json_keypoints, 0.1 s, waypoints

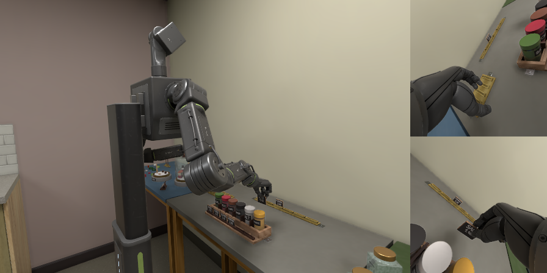R 387 -260 966, 28 0 -96, 96 0 28, 0, tips 12 35 104, 21 44 106, 5 46 105, -8 34 51, -15 29 52. L 372 167 957, 0 0 -100, -87 50 0, 45, tips 13 -10 105, 20 -68 105, 6 -68 106, -9 -34 55, -18 -33 50. Base. Camera -328 -899 1341, 55 83 -11, 83 -56 -3
{"right": {"points": [353.5, -260.0, 1081.1, 377.5, -259.9, 963.1, 396.7, -259.8, 968.7], "thumb": [12.1, 34.7, 104.2], "index": [20.6, 44.2, 105.9], "middle": [4.8, 45.6, 104.9], "ring": [-7.9, 33.5, 51.1], "little": [-15.3, 28.7, 51.6]}, "left": {"points": [372.1, 166.9, 1076.8, 344.2, 183.1, 956.7, 400.6, 150.5, 956.9], "thumb": [12.7, -10.4, 104.6], "index": [20.5, -67.7, 105.3], "middle": [5.6, -68.5, 105.5], "ring": [-8.7, -33.7, 55.5], "little": [-18.0, -32.9, 50.0]}, "base": [0.0, 0.0, 0.000]}

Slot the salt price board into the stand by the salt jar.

{"right": {"points": [293.5, -247.4, 1089.0, 317.5, -247.3, 971.0, 336.7, -247.2, 976.6], "thumb": [18.2, 70.0, 81.9], "index": [14.1, 23.4, 95.0], "middle": [4.0, 29.5, 95.0], "ring": [-8.2, 33.6, 50.5], "little": [-14.2, 28.8, 51.9]}, "left": {"points": [371.8, 167.0, 1076.9, 343.5, 183.5, 956.8, 400.8, 150.5, 957.0], "thumb": [12.6, -10.1, 104.6], "index": [20.4, -67.0, 105.4], "ring": [-8.8, -33.8, 55.6], "little": [-17.7, -32.4, 49.7]}, "base": [-0.2, 0.3, 0.000]}
